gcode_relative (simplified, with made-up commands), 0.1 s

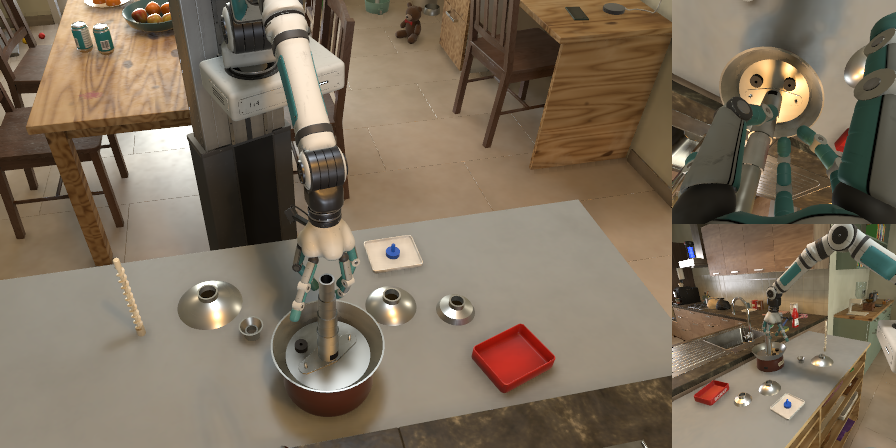R 707 -161 230, 16 -6 -99, 67 74 6, 35, tips 0 -25 146, 112 -36 130, 15 20 146, -15 21 147, -112 -36 130. Base. Camera 1387 -552 1096, -64 38 -67, 52 86 0

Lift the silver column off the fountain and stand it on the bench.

G91 G1 X2.1 Y-0.9 Z23.4 A0.2 B0.5 C-3.0 S40.0
M100 (thumb) 0.0 -3.9 0.0
M100 (middle) 2.9 3.8 0.0
M100 (ring) -2.0 2.5 0.0
